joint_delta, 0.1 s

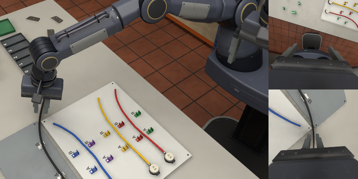R joints 18 64 -11 30 -15 65 -67, 678 -493 37, 19 -17 -97, 71 -66 26, 18. L joints -38 24 8 84 -17 87 49, 377 -9 289, 0 0 -100, 0 -100 0, 110. Torso joints 519. Camera 931 97 746, -52 -44 -73, -65 76 0

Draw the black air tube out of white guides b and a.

R507516502483501500497500
